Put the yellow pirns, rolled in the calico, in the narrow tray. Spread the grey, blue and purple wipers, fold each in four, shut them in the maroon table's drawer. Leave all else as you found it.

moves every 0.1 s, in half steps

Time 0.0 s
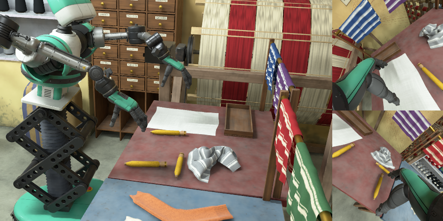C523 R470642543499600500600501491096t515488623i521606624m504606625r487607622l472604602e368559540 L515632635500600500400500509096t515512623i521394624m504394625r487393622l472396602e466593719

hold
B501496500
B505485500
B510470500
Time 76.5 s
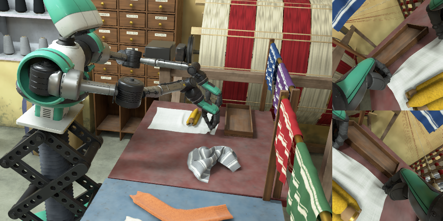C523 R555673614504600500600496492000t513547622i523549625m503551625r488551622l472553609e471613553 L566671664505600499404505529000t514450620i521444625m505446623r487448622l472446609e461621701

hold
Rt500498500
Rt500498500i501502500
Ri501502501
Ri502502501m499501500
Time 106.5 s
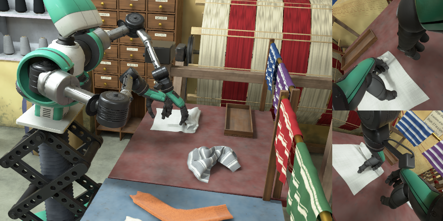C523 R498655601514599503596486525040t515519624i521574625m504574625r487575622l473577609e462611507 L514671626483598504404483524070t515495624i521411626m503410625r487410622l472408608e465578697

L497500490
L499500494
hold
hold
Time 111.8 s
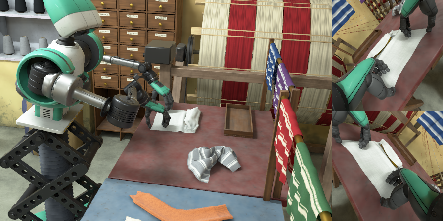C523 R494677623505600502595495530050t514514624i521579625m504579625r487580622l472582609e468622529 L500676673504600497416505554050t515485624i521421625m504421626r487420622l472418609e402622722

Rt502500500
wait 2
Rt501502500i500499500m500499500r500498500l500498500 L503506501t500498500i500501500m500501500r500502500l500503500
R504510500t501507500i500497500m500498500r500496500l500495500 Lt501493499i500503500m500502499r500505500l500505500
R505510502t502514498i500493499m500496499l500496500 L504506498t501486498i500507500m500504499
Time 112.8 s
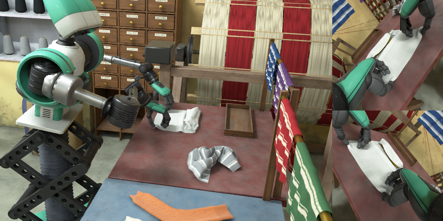C523 R496678623504600501595495530024t516532622i521569624m504573624r487573622l472575609e468622529 L502677672504600497416505554021t516466621i521432624m504428624r487428622l472426609e404622723

R504504500t500507499i500495500m500495500r500494500l500494500 L504500498t501491498i500507499m500506499r500505500l500505500
R505502502t500509498i500493499m500494499r500495500l500495500 L503500496t500492498i500507499m500506499r500506500l500506500
R505502502t500507499i500493499m500495500r500496500l500495500 L504500495m500505500r500505500
Rt500507498i500493498m500495499r500496500l500496500 L505498497t500495499i500505500m500505500r500505500l500505500
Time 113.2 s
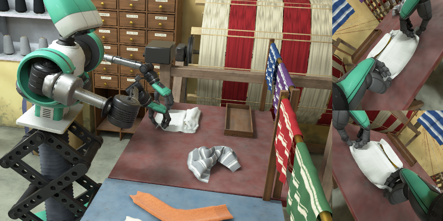C523 R497678624505600501595495530007t516542620i521561623m504566624r487566622l472568609e468622529 L502677672504600497416505554005t517457619i521440623m504435623r487435622l472433609e405621723

R503502501i500495499m500496500r500496500l500496500 L505498497r500504500l500504500
Rt500501500m500497500r500495500l500496500 Lt500500501m500503500r500504500l500504500
Rt500497502i500500501m500498501 L500500500t499504503i500500501m500501501r500504500l500504500
R500500500t499495502i500501501m500500501l500497500 Lt499506503i500498501
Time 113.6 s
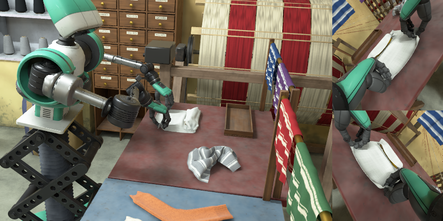C523 R497678624505600501595495530002t516543620i521558623m504562623r487561622l472563609e468622530 L503677671504600497416505554000t516456620i521442623m504439624r487440622l472437609e406620723

Rt499494502i500502501m500500501r500498500 Lt499507503r500503500l500503500
Rt499494502i500502501r500498500l500498500 Lm500501501r500503500l500503500
Rt500494502i500503501m500500501 Lt499505502i500499501
Rt500494502i500503501 Lt500505502i500499501
Rt500494502m500501501 Lr500501500
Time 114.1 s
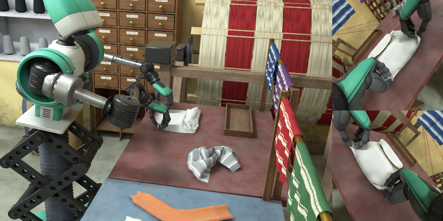C523 R497678624505600502595495530008t516538622i521561624m504562624r487559622l472561609e468622530 L503676671505600497416505554007t515462623i521440625m504440625r487443622l472442609e406620723

Rt499494502i500502501 Lt500504501r500501500l501501500
Rt499494502 Lt499507501i500498500m500498500r500494500l500495500
Rl500499500 Lt499512501i500495500m500495500r500490500l499491500
Rr500499500 Lt499513501r500493500l500491500
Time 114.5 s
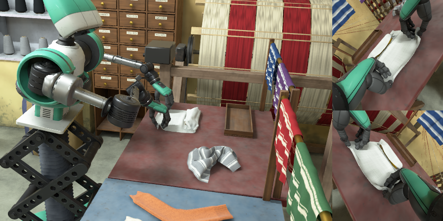C523 R498678624505600502595495530010t516537622i521562625m504563625r487559622l472560609e468622530 L503676671505600497416505554015t515467623i521437625m504437625r487437622l472436610e406620723

Lt500513501r500495500
Lt500510501
Rt499494502 Lt500508502
hold
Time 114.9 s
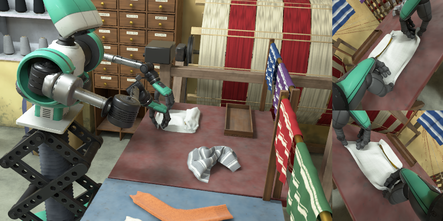C523 R498678624505600502595495530011t516537623i521562625m504563625r487558622l472560609e468622530 L503676671505600497416505554024t515474624i521435625m504435625r487434622l472432609e406620723

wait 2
Lt501504501
hold
Rt500498501i500498500m500499500 Lt500498500i500503500m500504500r500504500l500503500
Rt500502500i500496499m500498500 Lt500496500i500504500
Rt501507498i500493498m500496499 L500504500t500495500m500505500r500505500l500506500
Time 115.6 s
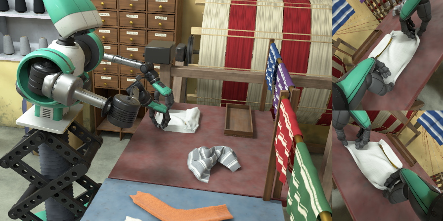C523 R497678624505600502595495530007t515538623i521560625m504562625r487558622l472560609e468622530 L503676672504600497416505554019t515472624i521437625m504438625r487437622l472435609e406620723

R500502500t501514495i500491497m500494498r500499500l500499500 L500502500t500495500i500504500m500504500r500504500
Rt502515494i499492497 Lt501495500i500503500
Rt501511496m500496499r500498500l500498500 Lt501499500i500499500m499500500r500503500l500502500
Rt501510496i499494498 Lt501493498i500503499m500502499r500505500l500505500
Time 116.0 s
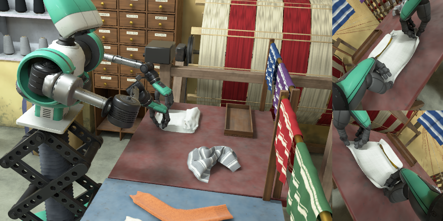C523 R497678624505600501595495530000t516543621i520557624m504558624r487556622l472558609e468622530 L503676672504600497416505554013t515467624i521440625m504441625r487441622l472439610e406620723

Rt501509497i500494499 Lt500499500i500499500m500499500r500501500l500500499
Rt501507498i500495499r500499500l501499500 Lt501494498i500504499m500502499r500503500l500503500
Rt501506498m500498500r500499500l501499500 Lt501490497i500506499m500503499
R500500500t500504499i500496499r500498500l500498500 Lt501486495i500508498m500504499
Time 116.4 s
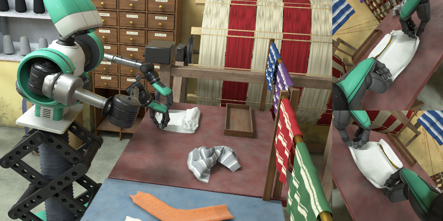C523 R497678624505600501595495530000t516542622i520557624m504558624r487555622l473557609e468622530 L503676671504600497416505554000t516459622i521445624m504443624r487445622l472442610e406621723

Rt500501500i500498500m500499500
Rt500499500 L500500500t499508503i500496501m500497501r500496500l501496500
Rt500498501i500499500r500499500l500499500
Li500496501
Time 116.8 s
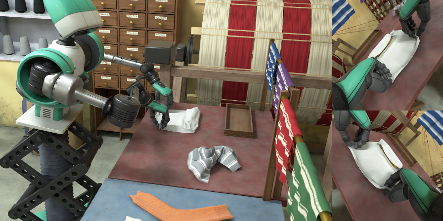C523 R497678624505600501595495530001t516541623i520556625m504557624r487553622l472555609e468622530 L503676671505600497416505554005t515461623i521442625m504442625r487442622l473439610e406621723

Rt500497501i500501500 Lt500505502m500499501
Rm500501501 L500502500t500504502
Lt500504501
Rt499496501 Lt500505501
Rt499497501 Lt500501501m500502500r500502500l500502500
Rt500503499i500497499m500498499 Lt500497501i500504501m500505500r500506500l500506500
Rt501511496i500493498m500496498 Lt500496500i500504500m500506499
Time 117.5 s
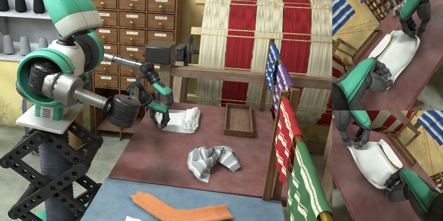C523 R497678624505600501595495530002t516540623i520557625m504557625r487553622l472555609e468622530 L503676671505600497416505554006t515463625i521441625m504443626r487443622l473441610e406620723

Rt502517494i500490497m500495498 Lt500495500i500505500m500506500r500506500l500506500
Rt502516494 Lt500493500i500507500m500505500r500506500l500506500
Rr500499500l500499500 Li500505500m500505500r500506500l500506500
Rt502516493i499490496m500495498 Lt500495500i500506499m500505500
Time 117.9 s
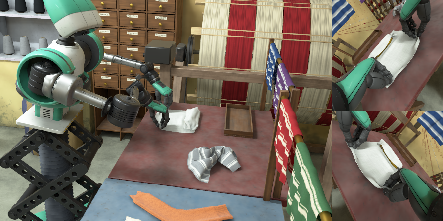C523 R497678624505600501595495530000t516542623i521556625m504557625r487553622l472555609e468622530 L503676671505600497416505554000t515458625i521447626m504449626r487451622l472449610e406620723

Lt500496499i499503499m500501500
Rr500499500 Lt501488496i499508497m501504498
Lt502480493i499512496m501506497
Lt503474489i499516494m501508496
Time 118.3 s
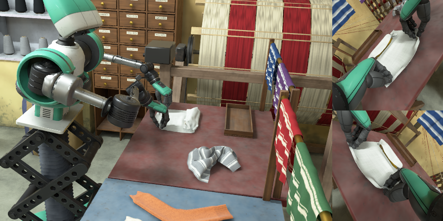C523 R497678624505600501595495530000t516542623i521556625m504556625r487552622l472554609e468622530 L503676671504600497416505554000t515455625i522448626m504451626r487453622l473451610e406620723

Li498515494
Lm500508496
hold
Li497513494
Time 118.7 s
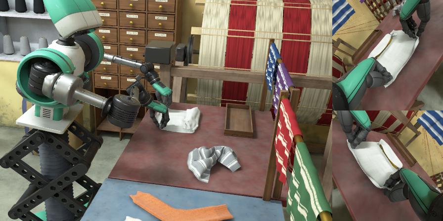C523 R497678624505600501595495530000t516542623i521556625m504556625r487552622l472554609e468622530 L503676671504600497416505554000t512451623i521451625m503453625r487453622l473451610e406620723

hold
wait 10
Lt506480492i501512495
Lt505492497i501505498m501499499r499492501l498494501
Lt505514502i501486502m501483502r498476503l497479502
